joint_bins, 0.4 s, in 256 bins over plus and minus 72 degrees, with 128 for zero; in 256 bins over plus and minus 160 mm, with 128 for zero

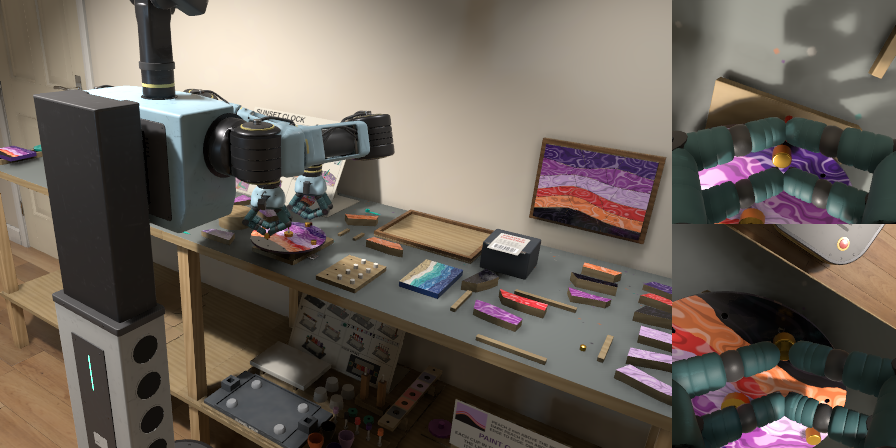R joints 91 21 -107 114 -96 74 153, 348 -19 62, 0 0 -100, -51 86 0, 4, tips 19 -10 109, 19 11 109, -19 6 108, -19 -6 108. L joints 86 2 -104 62 -87 76 -9, 517 -23 53, 0 0 -100, 35 -94 0, 0, tips 19 7 109, 19 -6 109, -19 -7 109, -19 6 109. Torso joints 725. Base. Camera -676 -919 649, 77 52 -38, 57 -82 4

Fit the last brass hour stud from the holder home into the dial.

126 130 128 127 129 126 125 0 128 128 128 128 128 128 128 128 128 128 128 128 128 128 128 128 128 128 128 0 128 128 128 128 128 128 128 129 128 128 128 128 128 128 128 128
